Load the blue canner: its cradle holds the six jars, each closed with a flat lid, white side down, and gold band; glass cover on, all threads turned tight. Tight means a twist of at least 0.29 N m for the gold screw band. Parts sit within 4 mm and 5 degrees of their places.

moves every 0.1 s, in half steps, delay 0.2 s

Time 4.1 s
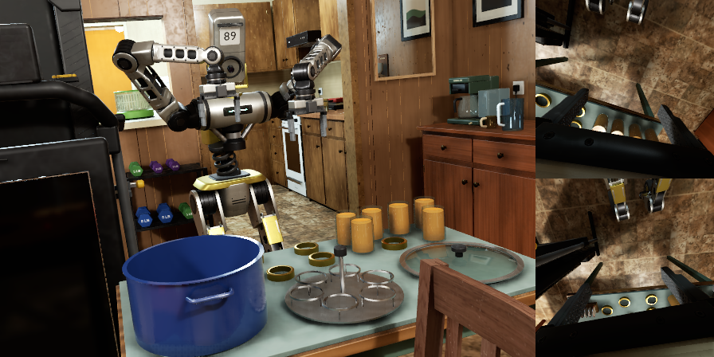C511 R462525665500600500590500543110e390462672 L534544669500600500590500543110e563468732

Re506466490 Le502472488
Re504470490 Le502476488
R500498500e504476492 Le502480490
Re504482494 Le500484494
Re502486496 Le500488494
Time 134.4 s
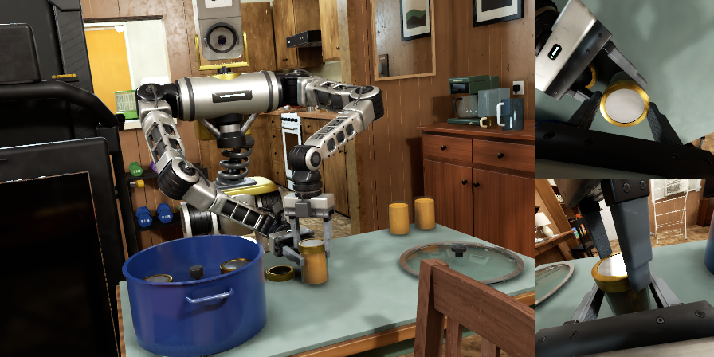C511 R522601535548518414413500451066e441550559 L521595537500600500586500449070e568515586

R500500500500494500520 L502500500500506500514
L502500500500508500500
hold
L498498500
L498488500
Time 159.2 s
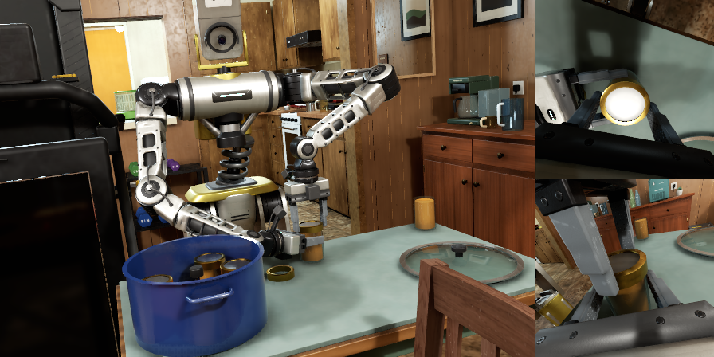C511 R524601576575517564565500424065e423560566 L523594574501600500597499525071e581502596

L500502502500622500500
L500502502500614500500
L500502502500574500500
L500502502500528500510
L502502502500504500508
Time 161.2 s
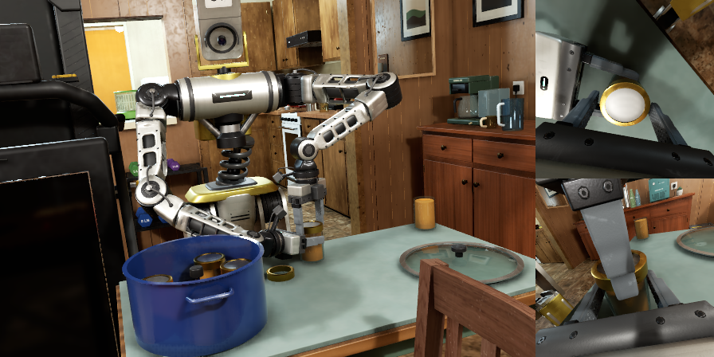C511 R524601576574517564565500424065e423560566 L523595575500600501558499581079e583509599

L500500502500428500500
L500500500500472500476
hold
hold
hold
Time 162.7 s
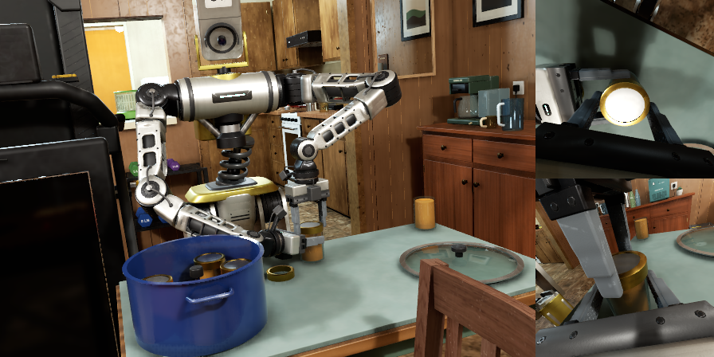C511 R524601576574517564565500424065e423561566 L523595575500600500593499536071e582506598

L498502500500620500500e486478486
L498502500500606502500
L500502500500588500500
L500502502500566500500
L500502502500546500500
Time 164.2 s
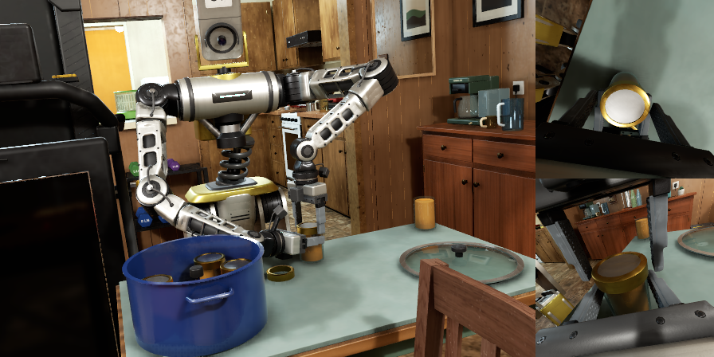C511 R524601576574517565566500425082e424560566 L523595575500600500558500418084e578499593

R500500500498500502500 L514474506500482500500e512480516
R500498500494500508500 L528480515500464500500e525484531
R500496498486500516500 L543482523500444500500e546504557
R500492498473498531500 L559482532500422502500e567530594
R500486500461500545500e491466460 L573482538500406502500e569534614
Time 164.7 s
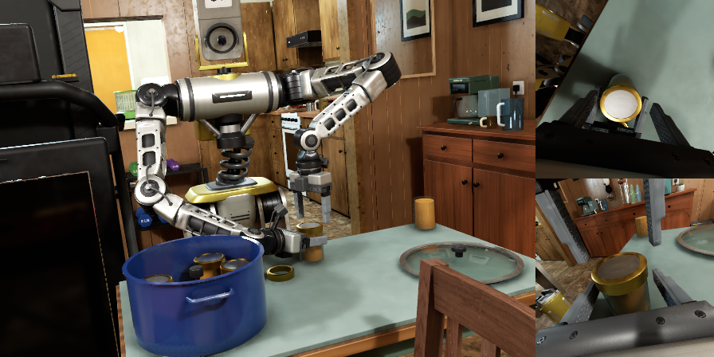C511 R524601576573522565566500425085e423560565 L527589577500600500572500430084e582494597

R498484498454500555500e519384407 L581484542500398500500
R496484498450502559500 L583486543502396498500
R490490490444502564500 L583488541502394500500e532520625
R490490492446502562500 L583490543500394500500
R494492494450502559500 L583492545500394500500
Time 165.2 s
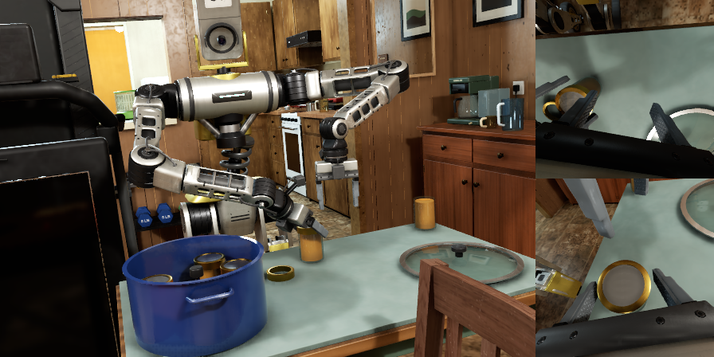C511 R524597576551572547567501426085e426538547 L547584587500600500599500512084e597499626

R496492494454502553500 L583492543500394500500
R498494496467502539500 L583496543502394500500
R498496498479500523500 L583498543500394500500
R500498498490500512500 L581500542500394500500
R500500500498500504469 L581502542500394500500
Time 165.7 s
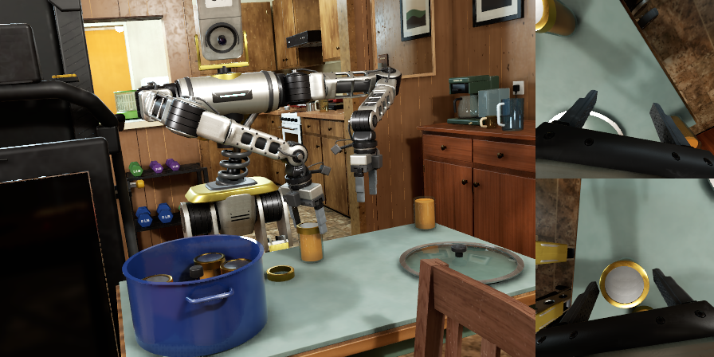C511 R523595575513598513565501424085e453511546 L569582599499600500545501589084e599503658

L583506543502394500500e472514563
L583506541502394500500
L581508540500396500500
L583510543502396498500
R502498500 L583512543502396498500
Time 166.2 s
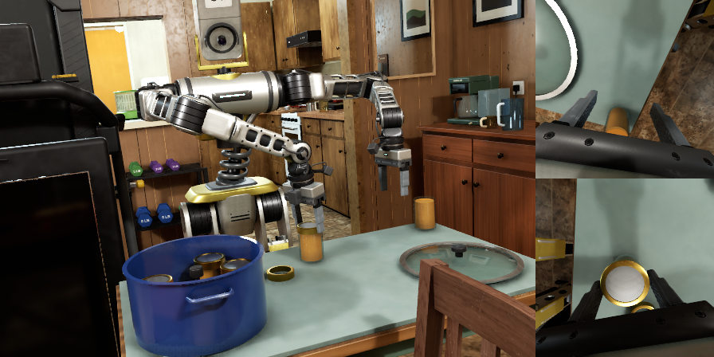C511 R523595575509599510566501425069e456510547 L591583610499600499450500587084e592506678

R502494500 L579514540500398498500e487508520
R500480500 L569514536500412498500e490512516
R496462498500498500500 L555512528500430500500
R482436485498490500500 L537508519500452500500
R467416471498480500500e459442477 L522506513500470498500e500498500
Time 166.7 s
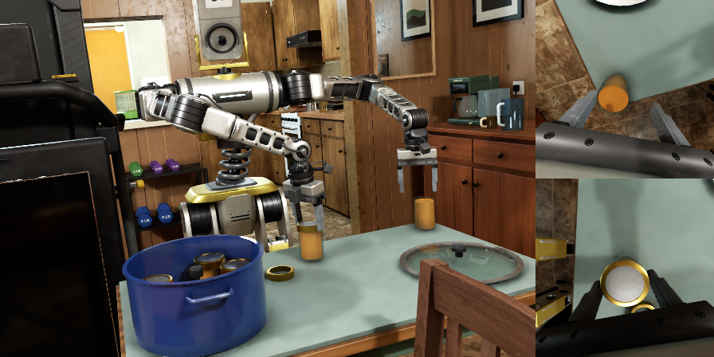C511 R523592575509599510566502425069e456509547 L611587620500600500401500516084e589507684

R447408456498468500500e441436472 L510502506500486498500e500502500
R434414446498460502500e423444472
R424426438496454502500e415454475
R420432434496452502500e413462481
R416440431498450502500e412468487
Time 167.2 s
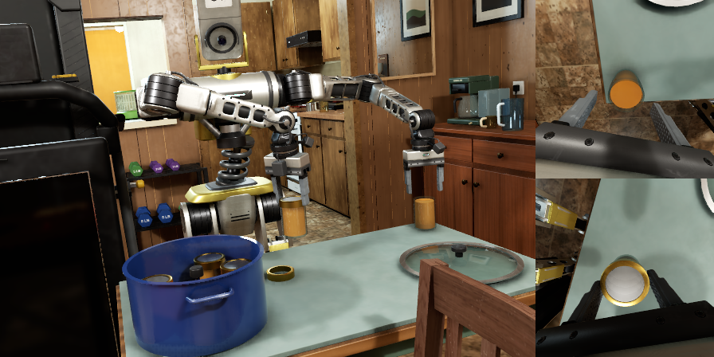C511 R511572565506599510583501444069e443496541 L616588622500600500400500496084e588507685

R414444429498448502500
R412450427498448502500
R410456425500446502500
R410462423500444502500
R408468423500444502500e422490512
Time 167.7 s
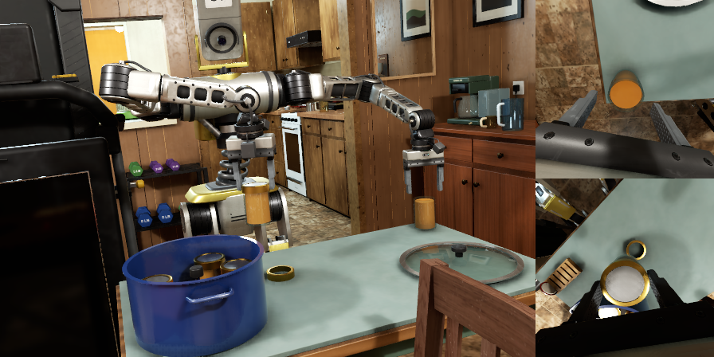C511 R488557546500600509599501488069e419488538 L616588622501600500400501497084e588507685

R406476423500444502500
R406482421502444502500
R406492421502442502500
R406498421502442502500
R410506425502444502500e462506513
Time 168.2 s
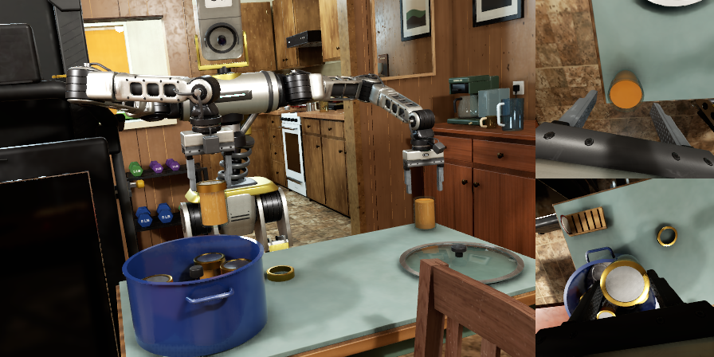C511 R463551526494599509592502538069e399488541 L616588622501600500400501497084e588507685

R418510433504450502500
R439510450502462502500 L500500500
R463508469502476502500
R484502486
hold
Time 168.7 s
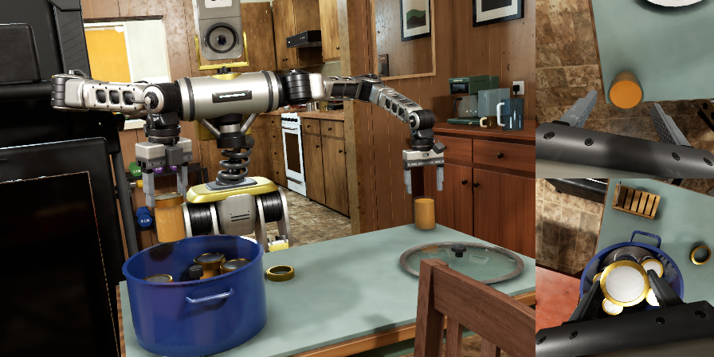C511 R442553509489599508568501573069e389491545 L616587622501600500400501497084e588507685

hold
hold
R500510500 L500510500
R500528500500498500500 L500522500500498500500
R500554500 L500536500500496502500
R502576502 L498544502502496502500
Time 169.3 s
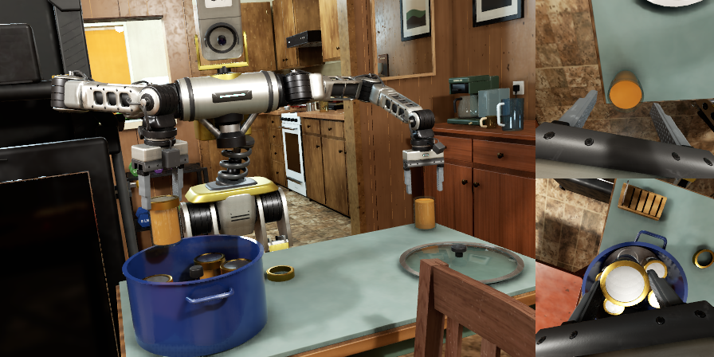C511 R441554508489599508566501575069e388492545 L616588622501600500400501497084e589507684

R500592502e508532494 L500536500
R500594502 L500522500e508492486
R500582502500500498500 L500510502
R500566500 L500504500498500500468
R500550500
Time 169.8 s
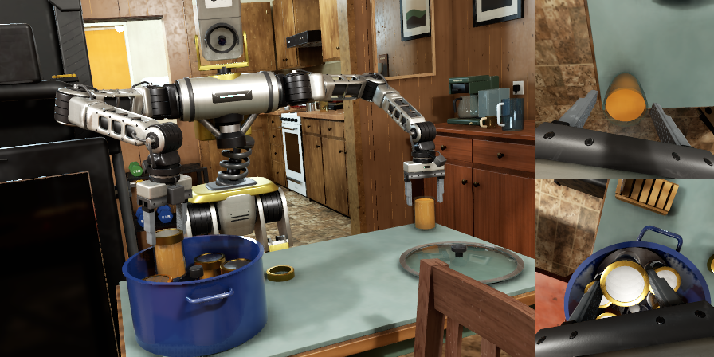C511 R441575508489599508566501575069e390500543 L615597622500600501400500495084e591506680

R502538500 L500500500500500500500
R502528502
R500520500
R500510500 L502498502
R500504500500500500510 L502494500
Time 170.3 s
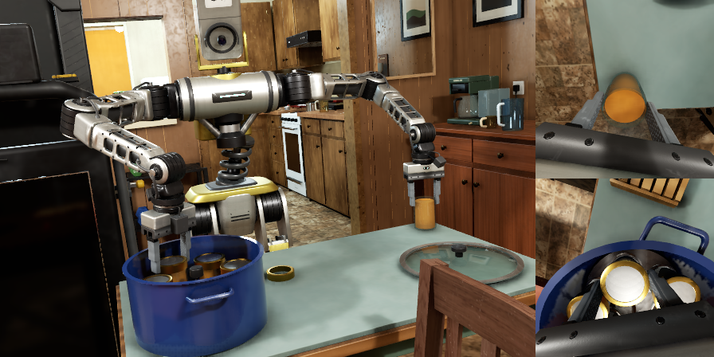C511 R441589509490599508566501575069e393507542 L615597622500600500400500495065e591506679

R500498500500500500508 L500486500
L496480498
L488482490500504500500
L475482475500508500500
R500486500 L453486455500516500500
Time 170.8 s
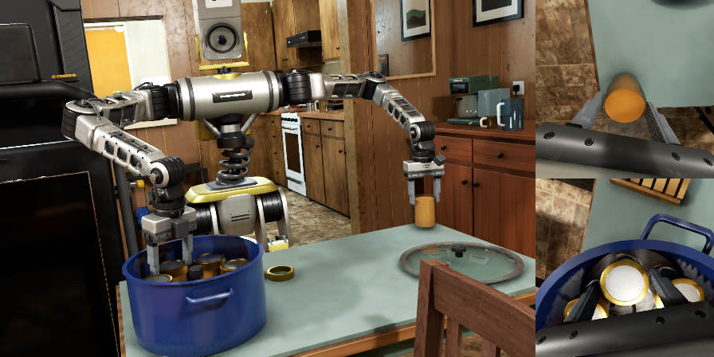C511 R441591508489599508566501575077e393507542 L615596622500600500400500495065e591505680

R500470500 L434490438500524500500
R498450500 L420496428500530500500
R496438506502498500500 L416496423500530500500
R483434522504486502500e478464511 L414494421500530500500
R465442541508470506500 L414496423500530502500
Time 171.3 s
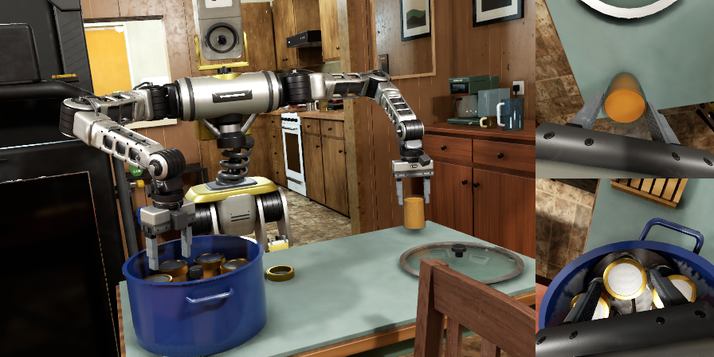C511 R441585508489599508566501575077e391505543 L602593610500600501401500512065e594504673

R446454560514454508500 L414496423498530502500
R436468576520442509500 L414496421498530500500
R425496588524434509500 L414496421500532500500
R421524592528432509500e451506533 L414496423500532500500
R425554590528436507500e459512529 L416494421498530500500
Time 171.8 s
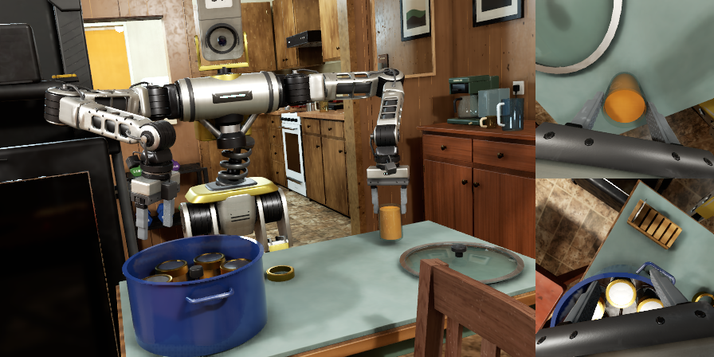C511 R431571521481597513539496592077e381498548 L579593589500600500408500539065e600504649

R431570582528442505500e467524523 L416496421500530500500
R442578570526450503500e479530517 L416496421500530502500
R452576557520460503500 L414496421500530502500
R467558539514474502500 L414494423498530500500
R481536523510484500500 L416496423498530500500e443504402
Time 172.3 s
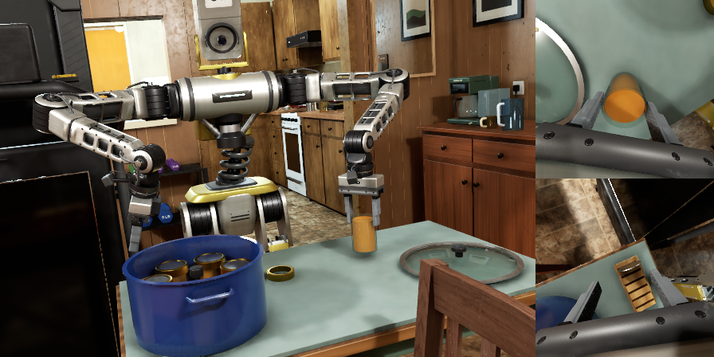C511 R413584543467592521485473595077e370502555 L556593568500600501423499563065e595505619

R494516508 L416496421500530500500
R498506502 L416494421500530500500
L420494428498530500500
L430496436498526500500
L447496452498518500500
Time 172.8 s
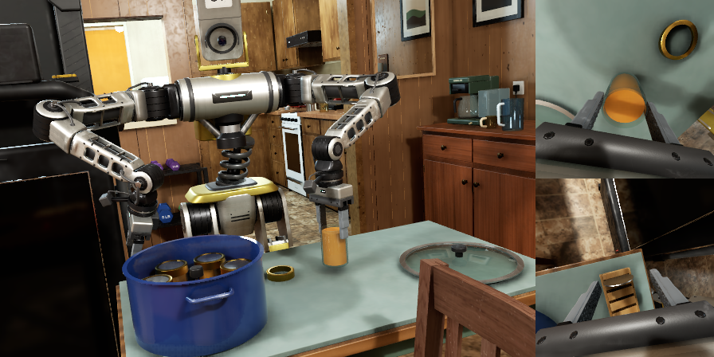C511 R408593549463590523472466590077e370506556 L533592548500600501443499582065e579508594

L467496469498512500500
L486498486500506500500
hold
hold
hold
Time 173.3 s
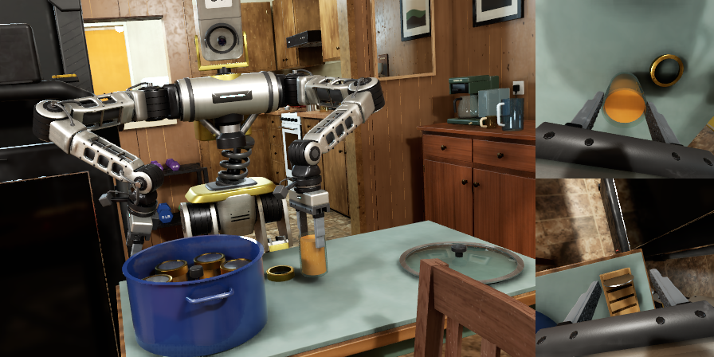C511 R408593549463590523473466590077e370506556 L521592536500600500457500590065e567510584

hold
L500508500
L500520500
L500526502
L500520500
L500512500
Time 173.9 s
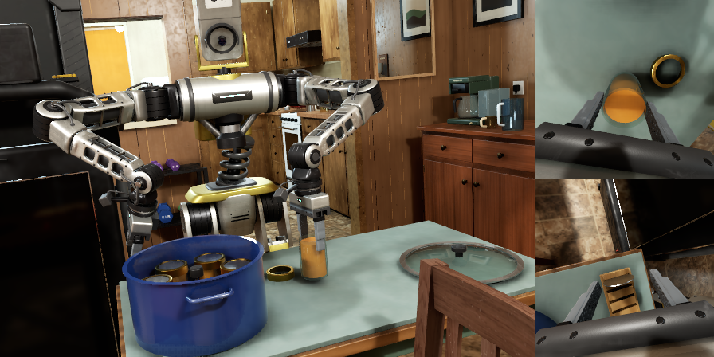C511 R408593549463590523473466590077e370506556 L521594537500600501457500590065e567511584

L500504500500500502515
hold
L500502500500500500500
hold
L500498500
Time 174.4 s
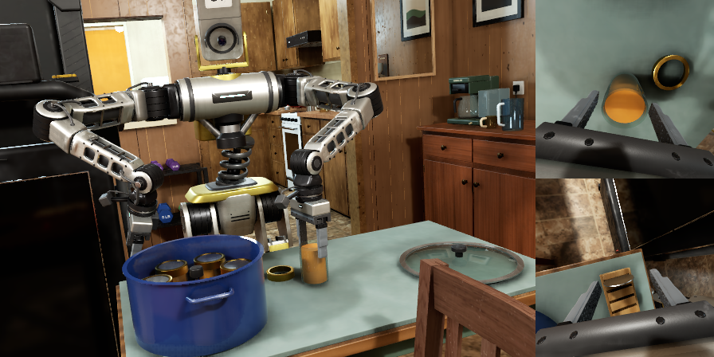C511 R408593549463590523473466590077e370506556 L521598537499600500457499590080e566513584

L500488500
L500474500
L496462504500502500500
L488456510500504500500
L469454521500512500500
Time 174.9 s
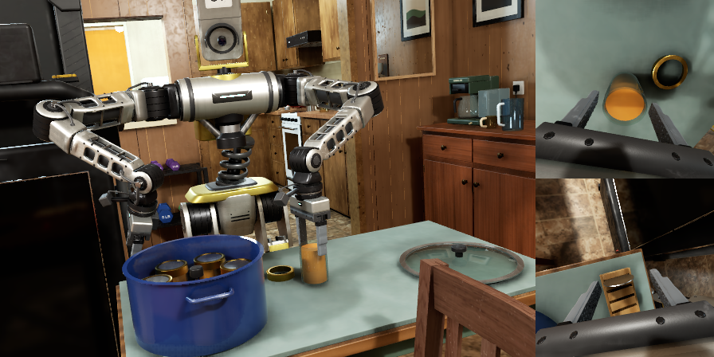C511 R408593549463590523473466590077e370506556 L521595536500600500457500590080e567512584

L451460533500518500510
L445476534500520500500e484478488
L447500534500520500500
L447536534500520500500
L447568534502518500500
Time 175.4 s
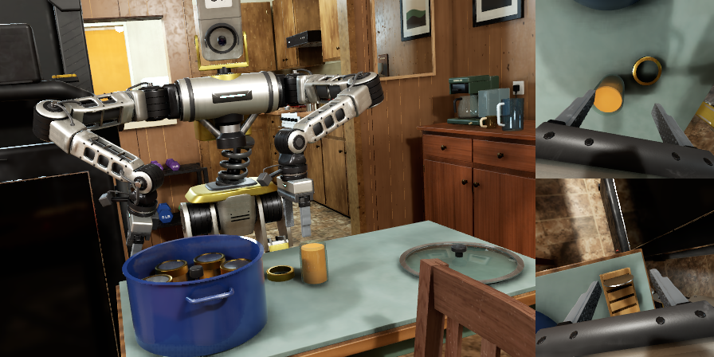C511 R408593549463590523473466590077e370506556 L512585543500600500467500595090e566506583

L461582525500514500500
L478582513500508500500
L492564506
L496540502
L500518500
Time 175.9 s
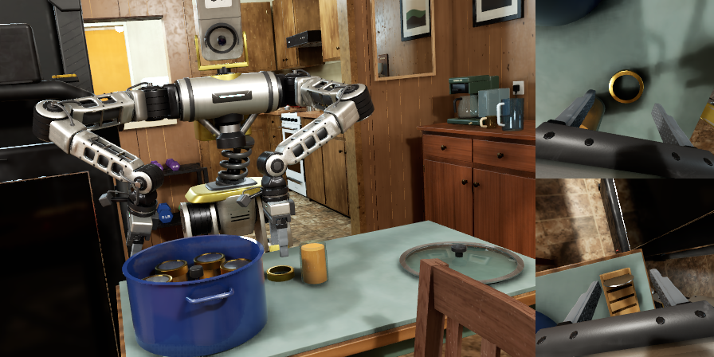C511 R408593549463590523473466590077e370506556 L501601550500600500481500598090e558515580

hold
hold
hold
R500516502500500502500 L500508500500502500500
R498532504 L500520500
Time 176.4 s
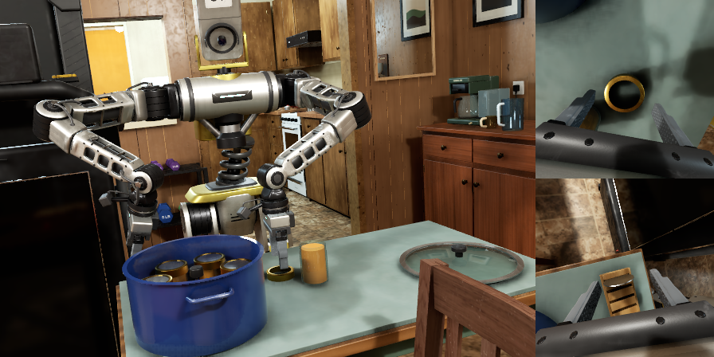C511 R408593549463590523473466590077e370506556 L500607550500600500481500598090e557518580

R498550504 L500534500
R500558502 L500538500
R500550500 L500532500
R502534500 L500520500
R500516500 L500510500
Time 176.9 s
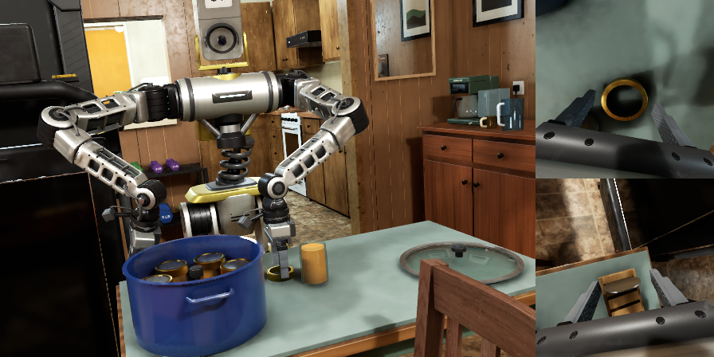C511 R407604549462590523473466590077e373510554 L501613550500600500482500598090e555522580

R500504500500500500482 L500504500498500500465
R500500500 L500500500
hold
hold
hold
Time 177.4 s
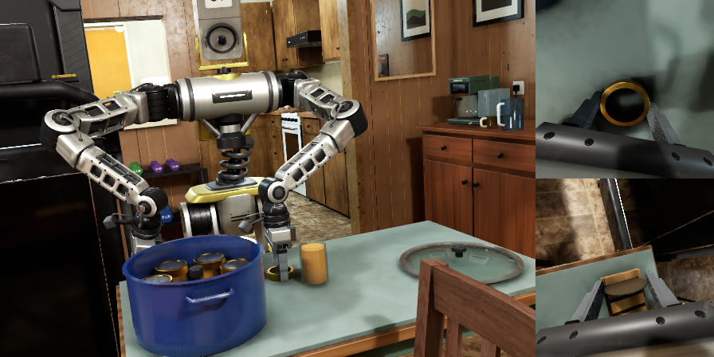C511 R408607549462590523473465590064e375512553 L500615550500600499482501598070e555524580

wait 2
R500498500 L500498500
R500492500 L500494500
R502482500 L500482500
R504472500e494482502 L500468498
R506464500498500500500e490478504 L504442498
R512462502496496498500e492480504 L508418500502498500500
R534468505488484490500 L522398501502494500500
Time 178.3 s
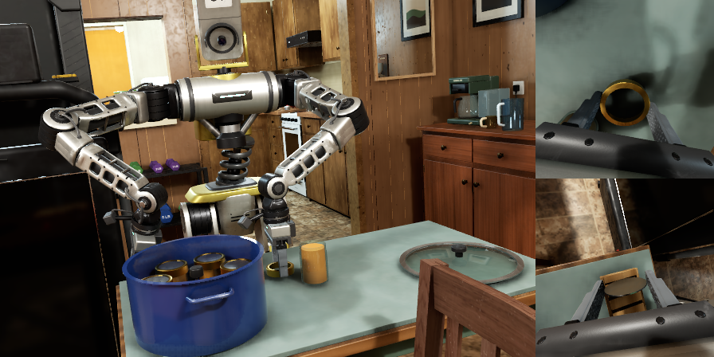C511 R408604549463590523473466590064e374511553 L501612550500600499482501598070e556521580

R562478504479472481500 L540396501500490500500
R592486503469458477500 L568416502500484500500
R614488501459446473500 L590442503502478500500
R626488500451440475500 L608476501502472500500
R630486498447438476500e585526455 L616504502500470500500e564490560
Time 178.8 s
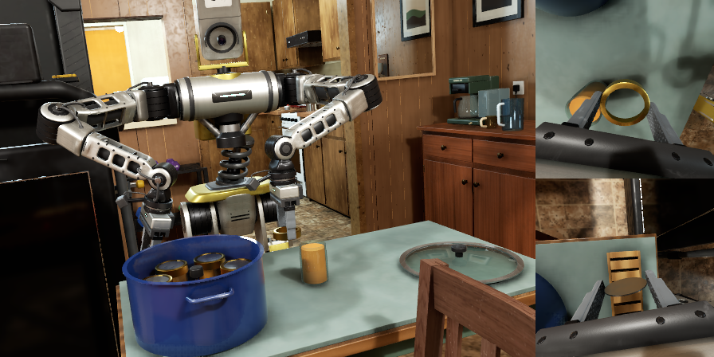C511 R421597550471596502453484587064e374508552 L509588550500600499475501597070e567506584

R630482494445440482500 L618524504500470500500
R632480490440440486500 L616534502500472500500
R633478484436442492500 L612546501500472500500
R633476482434446496500 L606556503500474498500
R633474480430450500500 L588564503500478498500
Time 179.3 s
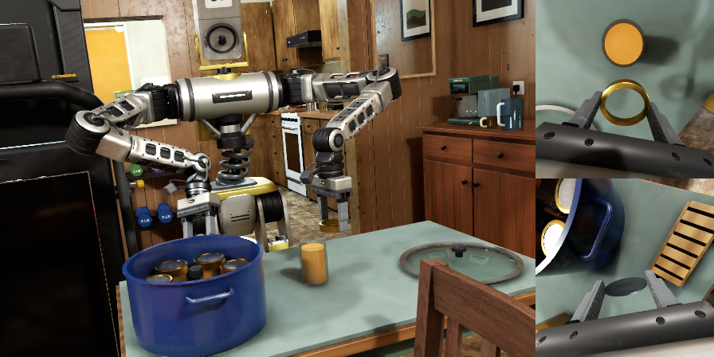C511 R455592549502585448415529544064e399516541 L539588550499600500450500587070e584505600

R633472480428454502500e626542518 L568566502500484500500
R631470478426460504500e593556531 L540554501500490500500
R627470476424466506500e567564538 L516536500
R623470474420472508500e555566544 L502518498
R619474472422478510500e549562547
